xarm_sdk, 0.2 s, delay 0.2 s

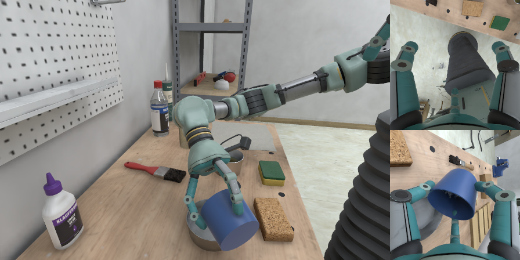R 591 -213 108, 15 80 -58, 90 13 42, 83, tips 0 -50 146, 41 26 146, -43 26 147. L 379 -56 395, 0 0 -100, 0 -100 0, 142, tips 0 82 147, 71 -41 147, -71 -41 147. Camera 808 2 415, -50 -76 -41, -84 55 1
right.set_servo_cartesian([591.4, -212.6, 108.0, 143.7, -44.5, 125.7])
right.set_gripper_position(499)
right.move_thumb(0.0, -50.1, 146.0)
right.move_index(41.5, 25.6, 146.4)
right.move_middle(-43.5, 25.5, 146.5)
left.set_servo_cartesian([379.4, -55.5, 394.8, -180.0, 0.2, 0.1])
left.set_gripper_position(850)
left.move_thumb(0.0, 82.0, 146.6)
left.move_index(71.1, -41.1, 146.5)
left.move_middle(-71.1, -41.0, 146.5)

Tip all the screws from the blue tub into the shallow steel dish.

right.set_servo_cartesian([591.7, -212.3, 106.4, 142.6, -46.6, 125.4])
right.set_gripper_position(410)
right.move_thumb(0.0, -33.9, 143.9)
right.move_index(16.1, 11.7, 139.9)
right.move_middle(-17.2, 9.7, 139.6)
left.set_servo_cartesian([379.3, -55.3, 394.9, -180.0, 0.1, 0.1])
